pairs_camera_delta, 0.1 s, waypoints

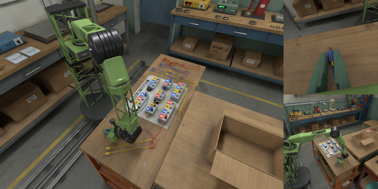R -238 240 975, -76 13 64, 41 -66 63, 13. Base. Camera 883, 0 -68 -73

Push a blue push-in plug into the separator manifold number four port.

position x=+9 y=-38 z=-35 grip=-13 | base forward=+0 left=+0 turn_left=+0.0
